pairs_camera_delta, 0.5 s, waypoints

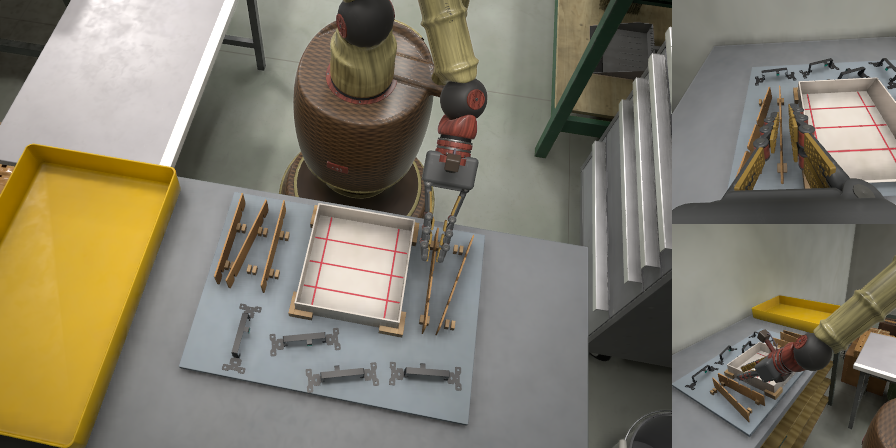R 180 48 1110, -17 98 14, -98 -18 9, 16. Base. Camera 1935, 0 -47 -88

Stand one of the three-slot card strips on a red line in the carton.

position x=+8 y=+15 z=+24 rotation rx=+0.1 ry=-0.1 rz=-1.1 | base forward=+0 left=+0 turn_left=+0.0
